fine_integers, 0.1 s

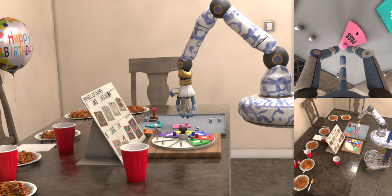R 476 -97 827, -1 1 -100, 23 -97 -1, 23, tips 0 -20 146, 17 10 147, -17 10 146. Base. Camera 304 2194 1292, 16 -97 -16, -99 -15 -5
47628,-9749,82727,-31072,-3699,69,2328,0,-1991,14622,1674,978,14658,-1718,951,14600,0,0,0

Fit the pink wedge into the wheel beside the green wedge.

47689,-10173,81198,-31128,-3740,33,2338,0,-1999,14621,1679,987,14654,-1691,964,14603,16,-3,0
